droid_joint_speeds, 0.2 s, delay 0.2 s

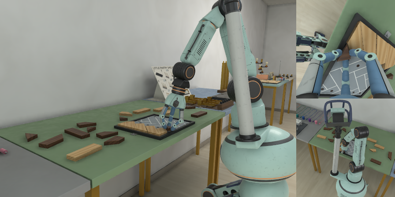R joints -50 1 142 -28 18 74, 200 261 832, 15 18 -97, 99 0 15, 21, tips 0 -19 147, 16 9 146, -16 9 146. Torso joints 147. Base. Camera -335 1126 1130, 59 -79 -17, -80 -61 2

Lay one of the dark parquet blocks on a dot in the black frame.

[0.00, 0.00, 0.00, 0.00, 0.00, 0.00, 0.81, 0.000, 0.000, 0.000, 0.000, 0.000, 0.000, 0.000, 0.000, 0.000, 0.000, 0.000, 0.000, 0.00]
